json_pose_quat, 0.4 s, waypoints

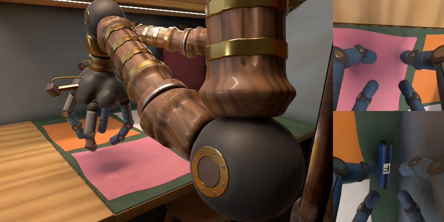R 816 192 69, 39 6 -92, 75 -60 28, 56, tips 0 -38 179, 37 0 179, 0 38 179, -38 0 179. L 409 324 71, 24 3 -97, 48 87 15, 60, tips 0 40 179, 40 0 179, 0 -40 179, -40 0 179. Base. Camera -223 471 324, 85 -46 -28, -47 -88 3
{"right": {"position": [0.816, 0.192, 0.069], "rotation": [0.064, 0.874, 0.441, 0.191], "gripper": 0.056, "thumb": [0.000, -0.038, 0.179], "index": [0.037, 0.000, 0.179], "middle": [0.000, 0.038, 0.179], "ring": [-0.038, 0.000, 0.179]}, "left": {"position": [0.409, 0.324, 0.071], "rotation": [0.112, 0.255, 0.959, 0.048], "gripper": 0.060, "thumb": [0.000, 0.040, 0.179], "index": [0.040, 0.000, 0.179], "middle": [0.000, -0.040, 0.179], "ring": [-0.040, 0.000, 0.179]}, "base": [0.000, 0.000, 0.000]}

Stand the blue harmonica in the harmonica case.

{"right": {"position": [0.823, 0.194, 0.029], "rotation": [0.067, 0.879, 0.434, 0.188], "thumb": [0.000, -0.037, 0.178], "index": [0.038, 0.000, 0.179], "ring": [-0.037, 0.000, 0.179]}, "left": {"thumb": [0.000, 0.039, 0.179], "middle": [0.000, -0.039, 0.179]}}
